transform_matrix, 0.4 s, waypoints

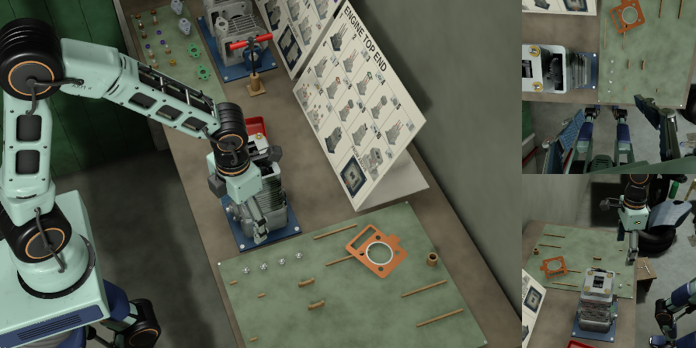R 402 -10 223, 1 0 -100, 32 -95 0, 107. Base. Camera 258 -830 1469, 14 58 -80, 95 -31 -7
matrix: 0.947 0.322 0.009 0.402 0.322 -0.947 0.004 -0.010 0.010 -0.001 -1.000 0.223; gripper: 0.107
base: 0.000 0.000 0.000

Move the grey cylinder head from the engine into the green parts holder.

matrix: 0.991 0.131 -0.001 0.424 0.131 -0.991 -0.003 0.032 -0.001 0.002 -1.000 0.278; gripper: 0.134
